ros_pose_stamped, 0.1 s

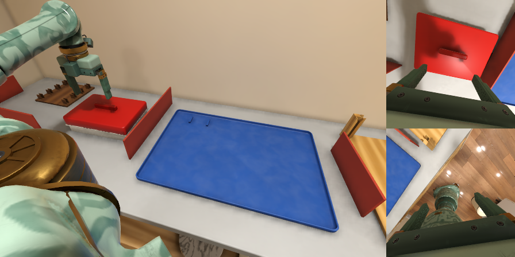R 383 -151 293, 0 0 -100, 0 -100 0, 110. L 225 702 153, 2 1 -100, 61 -79 1, 108. Base. Head 52 40. Camera 145 67 460, 48 60 -64, 78 -62 0
right_pose: {position: {x: 0.3829, y: -0.1514, z: 0.2931}, orientation: {x: 1.000, y: 0.000, z: -0.001, w: 0.000}}
right_gripper: {position: 0.1100}
left_pose: {position: {x: 0.2248, y: 0.7021, z: 0.1531}, orientation: {x: 0.947, y: 0.322, z: 0.009, w: 0.000}}
left_gripper: {position: 0.1084}
base: {forward: 0.0000, left: 0.0000, turn_left: 0.000}
head: {pan: 0.899, tilt: 0.700}

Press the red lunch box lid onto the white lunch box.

right_pose: {position: {x: 0.3828, y: -0.1515, z: 0.2929}, orientation: {x: 1.000, y: 0.000, z: 0.000, w: 0.000}}
left_pose: {position: {x: 0.1976, y: 0.6822, z: 0.1667}, orientation: {x: 0.947, y: 0.322, z: 0.006, w: 0.004}}
base: {forward: 0.0002, left: 0.0000, turn_left: -0.001}
